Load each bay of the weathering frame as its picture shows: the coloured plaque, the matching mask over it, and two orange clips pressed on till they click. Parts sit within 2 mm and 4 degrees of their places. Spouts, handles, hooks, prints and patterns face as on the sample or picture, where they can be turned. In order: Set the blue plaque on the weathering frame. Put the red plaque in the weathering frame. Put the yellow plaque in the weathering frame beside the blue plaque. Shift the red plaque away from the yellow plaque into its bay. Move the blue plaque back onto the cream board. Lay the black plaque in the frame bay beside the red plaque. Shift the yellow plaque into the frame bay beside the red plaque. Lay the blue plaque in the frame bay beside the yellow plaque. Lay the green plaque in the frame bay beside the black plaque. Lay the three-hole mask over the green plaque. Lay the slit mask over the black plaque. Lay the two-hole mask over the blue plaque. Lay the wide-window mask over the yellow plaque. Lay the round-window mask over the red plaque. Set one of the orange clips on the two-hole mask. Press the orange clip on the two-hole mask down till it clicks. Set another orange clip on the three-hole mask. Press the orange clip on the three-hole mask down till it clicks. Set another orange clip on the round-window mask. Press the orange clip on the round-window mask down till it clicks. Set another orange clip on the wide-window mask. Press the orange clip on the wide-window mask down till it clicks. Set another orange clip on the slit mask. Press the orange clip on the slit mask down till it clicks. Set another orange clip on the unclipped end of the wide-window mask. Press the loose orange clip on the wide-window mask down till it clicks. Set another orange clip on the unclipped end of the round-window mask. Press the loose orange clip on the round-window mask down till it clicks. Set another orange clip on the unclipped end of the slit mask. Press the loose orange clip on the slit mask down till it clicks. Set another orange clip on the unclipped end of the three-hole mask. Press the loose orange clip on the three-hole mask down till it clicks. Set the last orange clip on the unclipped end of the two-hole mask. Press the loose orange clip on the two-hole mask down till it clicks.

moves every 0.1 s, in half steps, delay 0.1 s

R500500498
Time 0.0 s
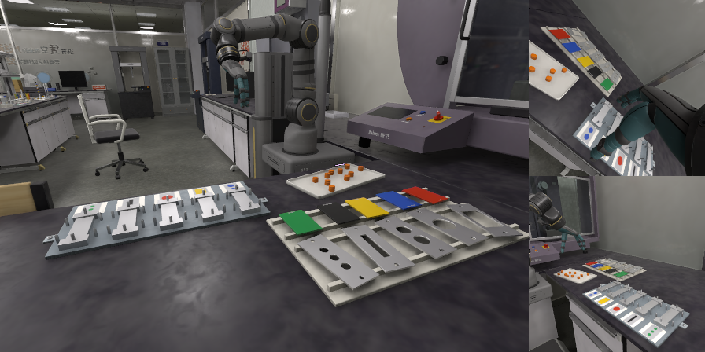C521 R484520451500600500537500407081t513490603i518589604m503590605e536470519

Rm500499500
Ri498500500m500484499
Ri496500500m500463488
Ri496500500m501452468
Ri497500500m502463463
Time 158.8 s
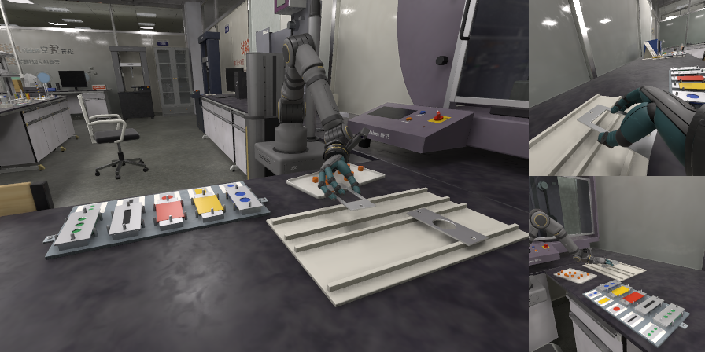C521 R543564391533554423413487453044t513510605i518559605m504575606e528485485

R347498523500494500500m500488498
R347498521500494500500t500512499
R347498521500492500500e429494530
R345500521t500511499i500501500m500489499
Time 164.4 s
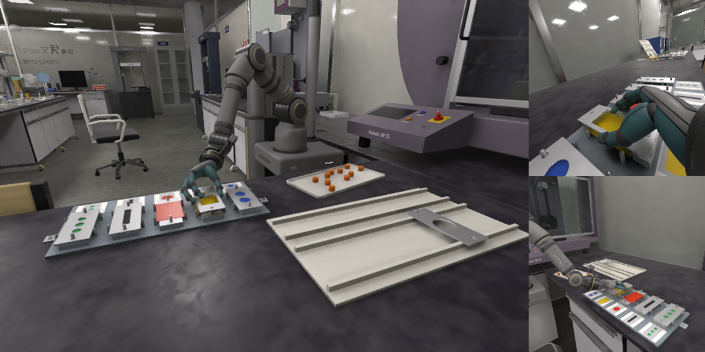C521 R466570402542555427419487443044t513510604i518559604m503574605e490491497

R500514500
R502514500
R502510500
R502506500
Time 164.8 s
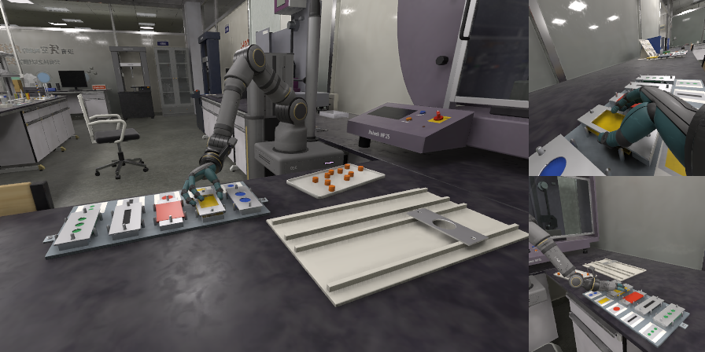C521 R466572402542555427419487443045t513510604i518559604m503574605e489492496

hold
R500502500
hold
hold
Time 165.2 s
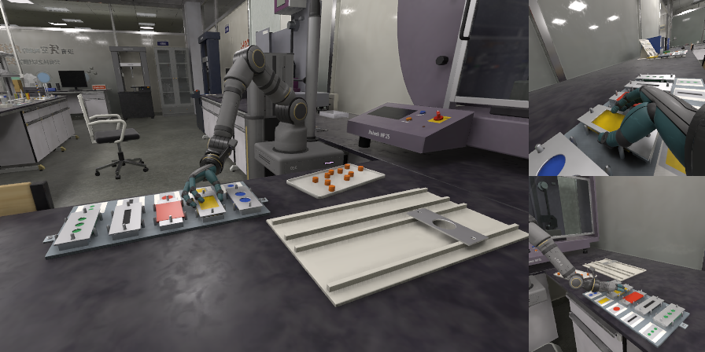C521 R466573402542555427419487443045t513510604i518559604m503574605e489493496

hold
Rt499507499m501494499
Rt499500500m500499500
Rt500499500i500501500m500501500
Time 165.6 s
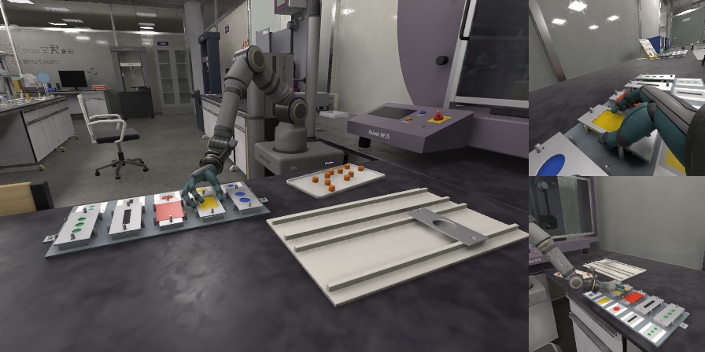C521 R466573402542555427419487443045t513509604i518559604m503575605e489493496

Rt500498500i500502500m500501500
Rt500498500i500503500m500502500
Rt500497500i500504500m500503500
Rt500492500i500514501m500508500
Ri500516501
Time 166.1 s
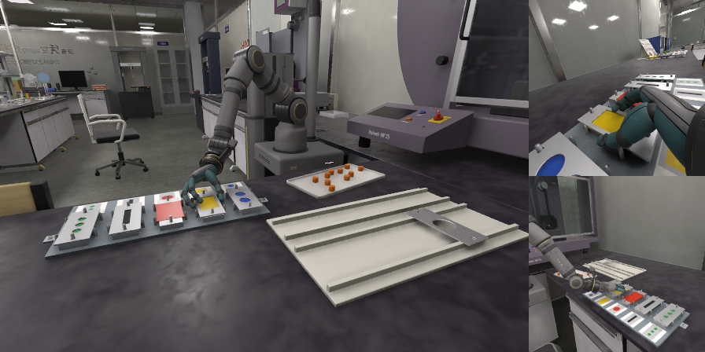C521 R466573402542555427419487443052t513506604i518563604m503578605e489493496

Ri500514501m500504500
Rm500499500
R508486498m501496500
R519464495
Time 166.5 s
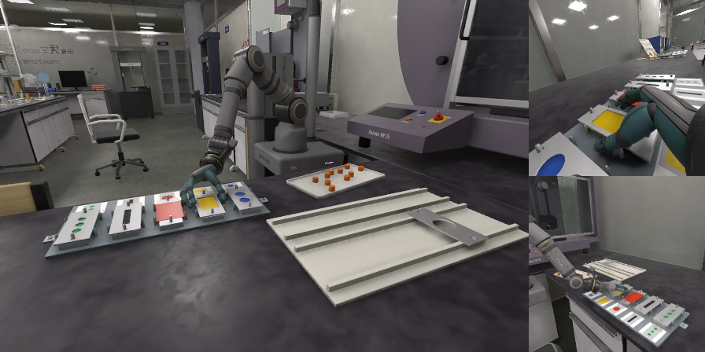C521 R466573402542555427419487443069t513499604i518578605m503583605e489493496

R551450488500502500500m500497500
R588454481
R623468474500504502500m500499500
R643484469502504501500
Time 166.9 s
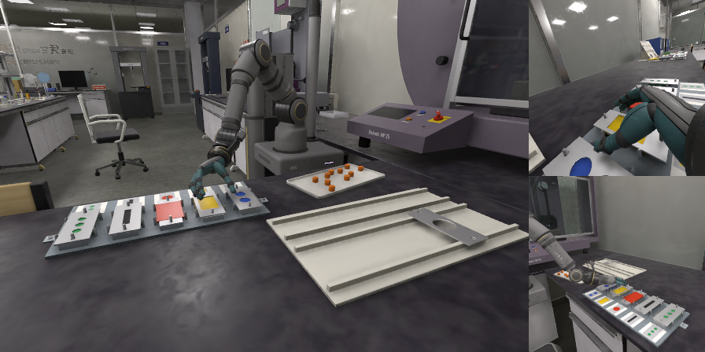C521 R475567400541555427418487444068t513499604i518579605m503580605e494488497

R651492468
R651498470502504500500
R653498469502504500500
R653498469
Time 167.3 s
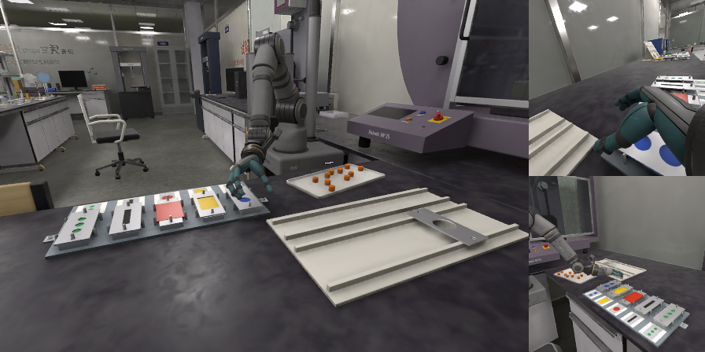C521 R498565395539555427417487446067t513499604i518579605m504579605e506484493

R653498469502504500500
R653500469502504500500
R653500469
R653498469500504500500
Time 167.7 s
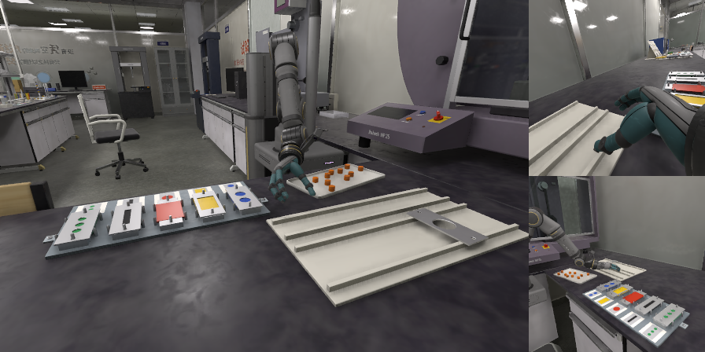C521 R522565390538556426416487447067t513499604i518579605m504579605e517483489

R651498469502504500500
R651500469502506500500e559528465
R651500469
R653500469502504500500
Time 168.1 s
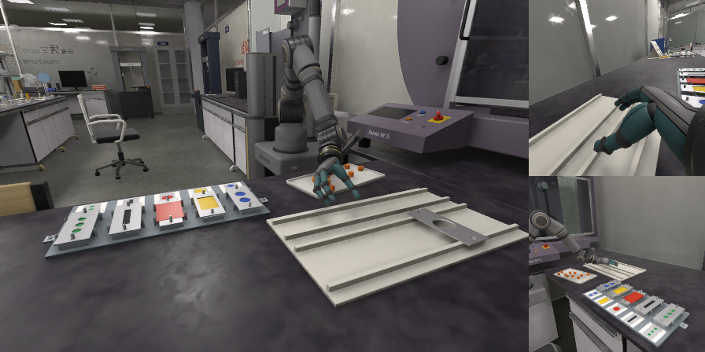C521 R546565385536556426415487449067t513499604i518579605m504579605e527486484

R651498469502504501500
R653498469
R649500470500504500500
R647502470500504500500
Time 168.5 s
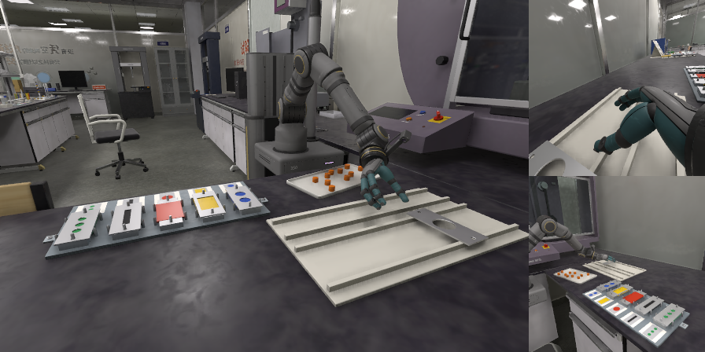C521 R570565380534557425414487451067t513499604i518579605m504579605e537493478

R632508474
R604516479
R569520487500502500500
R537522493
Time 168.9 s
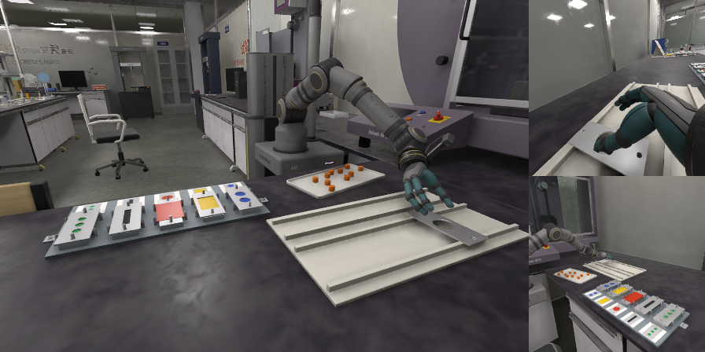C521 R590566376533557425413487452067t513499604i518579605m504579605e548504473

R516518496
hold
hold
hold
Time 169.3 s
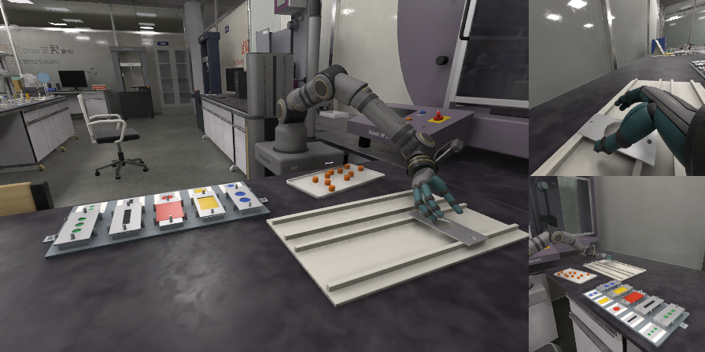C521 R593569375532557425413487453067t513499604i518579605m504579605e552509472

hold
hold
hold
R496498501
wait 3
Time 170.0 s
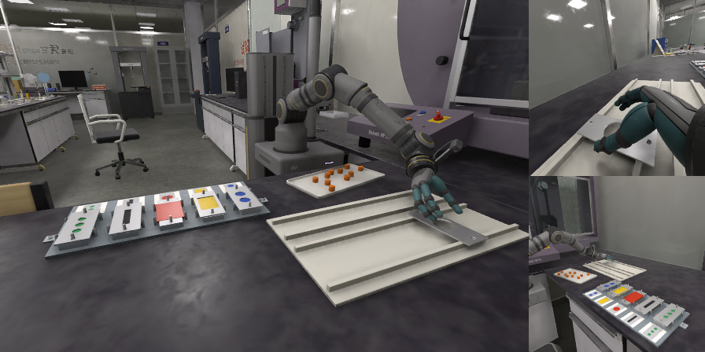C521 R593569375532557425413487453067t513499604i518579605m504579605e552509472

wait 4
R500512498
R500524498501500498500
R500532500
R500528500
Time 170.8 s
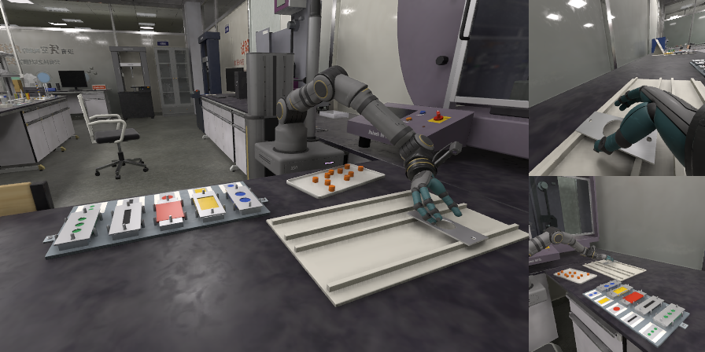C521 R593571375533557425413488453067t513499604i518579605m504579605e552510472

R498520500
hold
hold
hold
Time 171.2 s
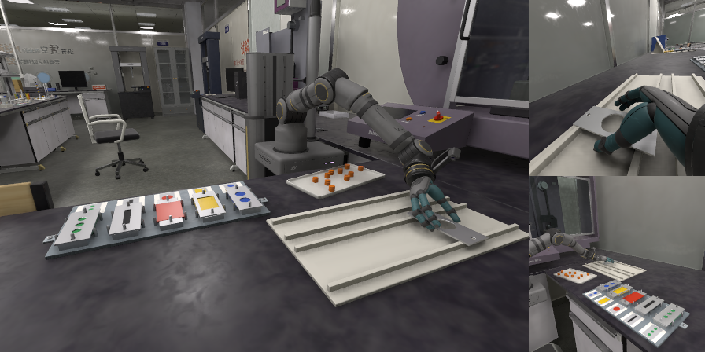C521 R593574375533557425413488453067t513499604i518579605m504579605e552512471

hold
Rt500503500i500498500m500497500
Rt500509500i500492500m500492500
Rt500512500i500488500m500488500
Rt500505500i500498500m500499500
Rt500509500i500496500m500498500
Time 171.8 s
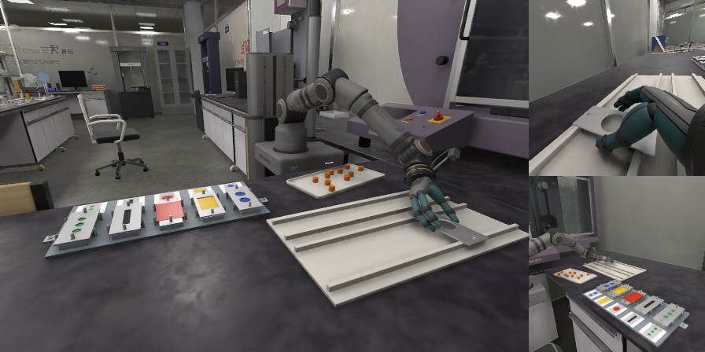C521 R593574375533557425413488453054t513506604i518572605m504573605e552512471

Rt500513499i500495500m500497499
R498494500m500494499
R492472500t501512499i500493499m500490499
R476448502t500512499i500494499m500487499
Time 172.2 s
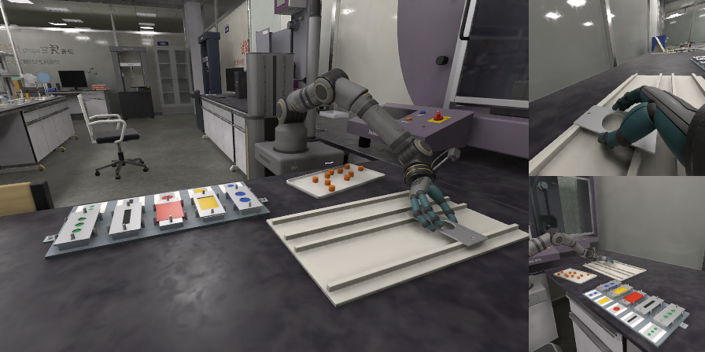C521 R593574375533557425413488453048t513510604i518566606m503575605e552512471

R440442506i500495499
R400450512
R370468517
R354482519
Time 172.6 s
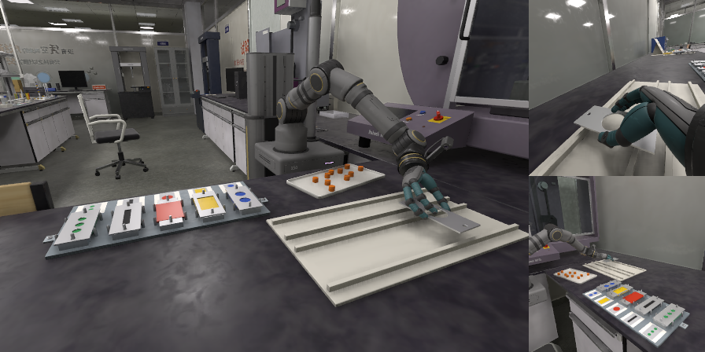C521 R586567376533557425413488453044t513510605i518560604m503574606e547503473

R350492520500502502500e428442526
R349496520
R349498520
R349498520
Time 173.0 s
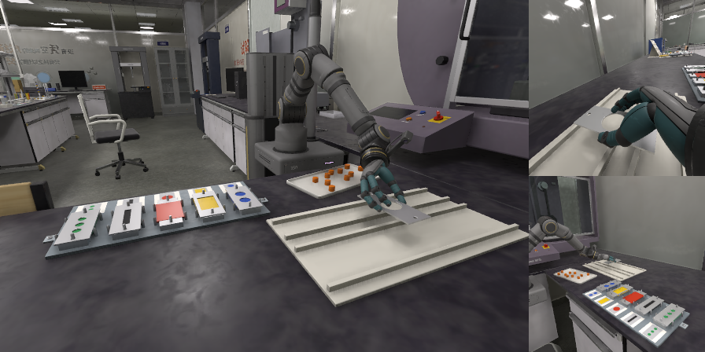C521 R563564379532557425413488453044t513510605i518560604m503574606e536493478

R348498518
R348498518502502500500
R348498518t499513498m501488498
R349498520
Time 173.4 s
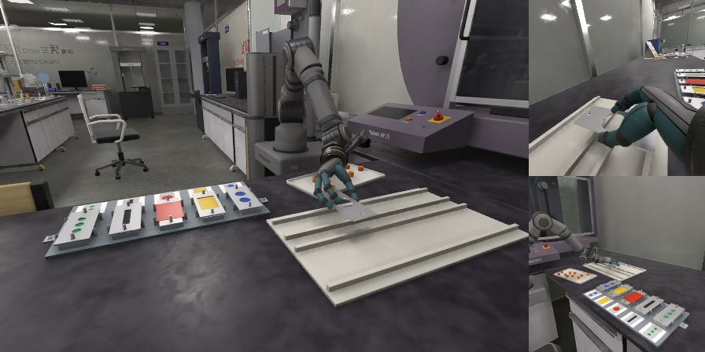C521 R539564382532557425412488453044t513510605i518560604m503574606e527487482

R349498520500502500500
R349498520
R349500520500502500500
R349498520500502500500
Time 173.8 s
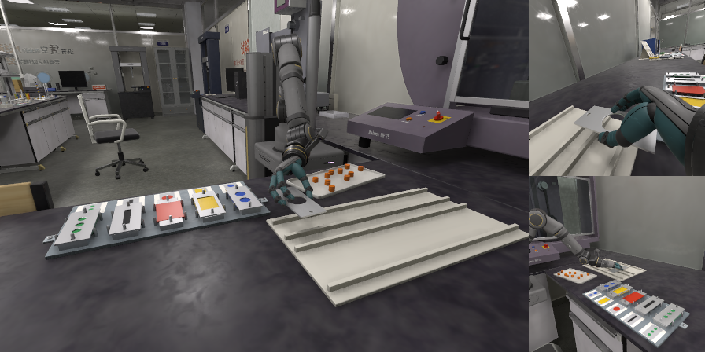C521 R515564385532557425412488454044t513510604i518560604m503574606e518485486

R349498520t498512499m501488498
R350498520
R350498518
R349498520500502500500
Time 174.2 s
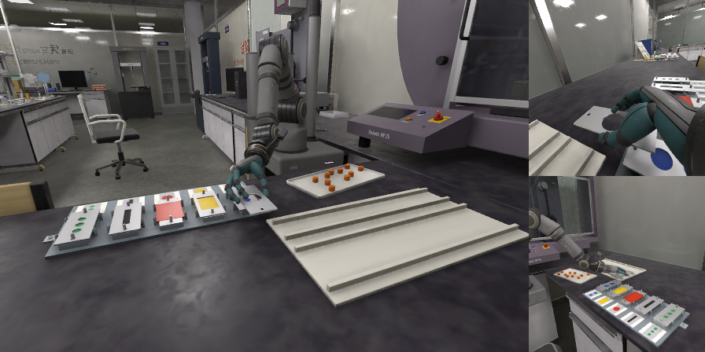C521 R492564388531557424412488455044t512510604i518560604m503574606e507486490

R349496520
R349498520e413534533
R352500519e412542536
R358504518e412550538
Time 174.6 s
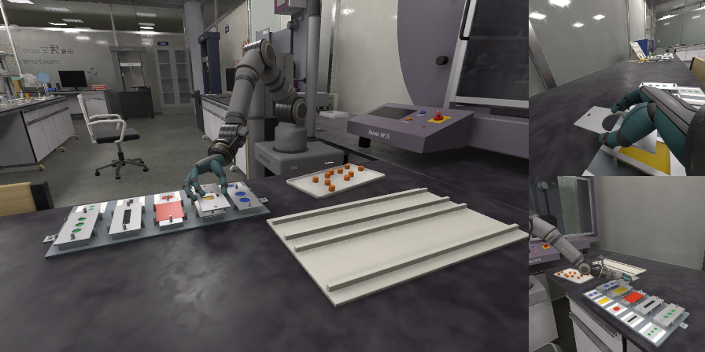C521 R468564391531557424411488455045t512510605i518560604m503574606e495489494

R384510516e429548530
R415516513499502502500t501513498e446544521
R450520508e465532510
R476520504e482522502
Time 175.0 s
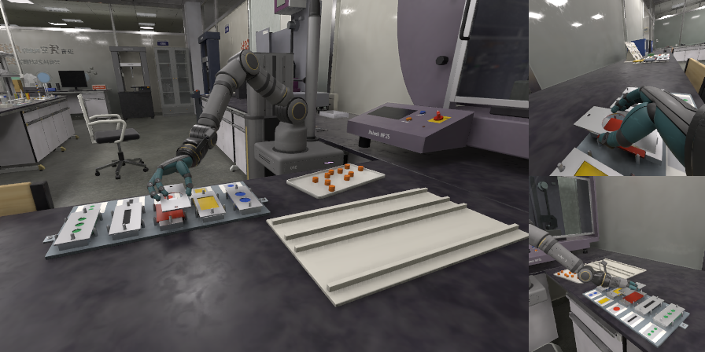C521 R448565393531557424411488455045t512510604i518560604m503574606e483497499

R492514500e493512498
Re497506497
hold
hold
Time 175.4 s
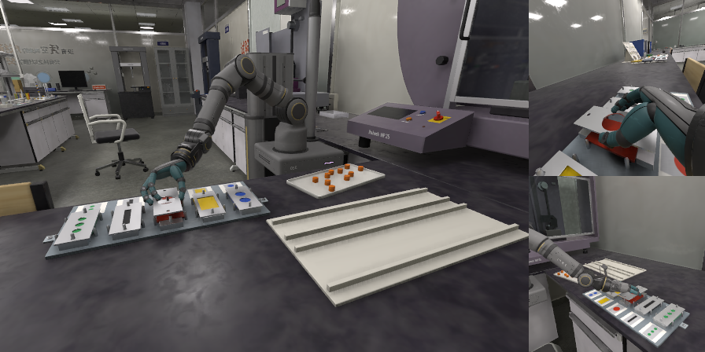C521 R445568394530557424411487456044t513510604i518560604m503574606e481500499

hold
hold
hold
R502500500
R504500499
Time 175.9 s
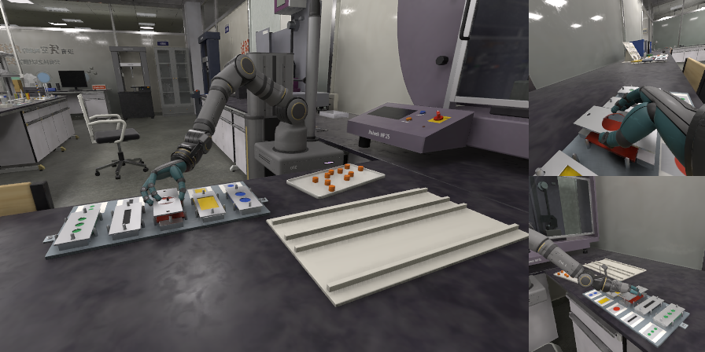C521 R445568394530557424411487456044t513510604i518560604m503574606e481500499

hold
hold
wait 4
R502502501
R504506501500502500500
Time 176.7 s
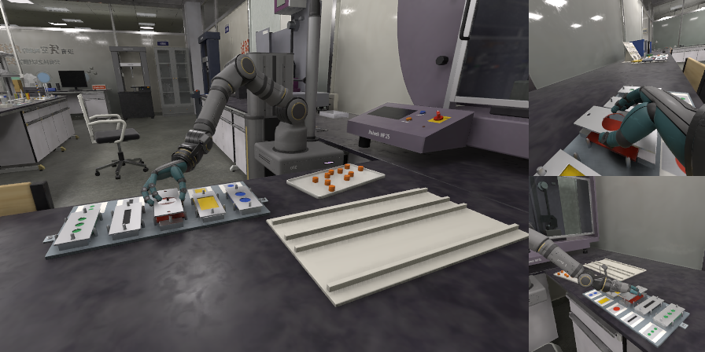C521 R446568394530557424411487456044t513510604i518560604m503574606e481499498

R504508501
R502510501
R502510500
R502510500
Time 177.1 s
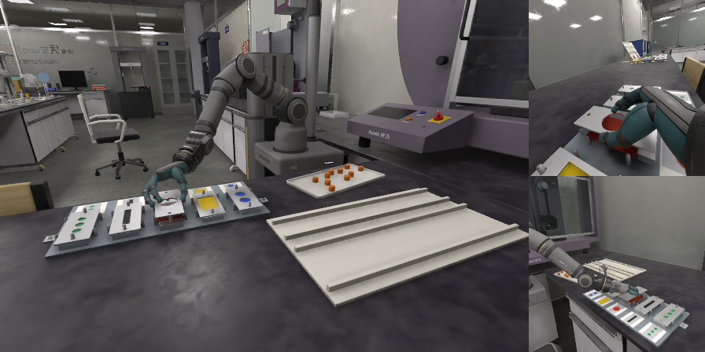C521 R446569394529557423411487457044t513510604i518560604m503574606e481499498

hold
hold
hold
hold
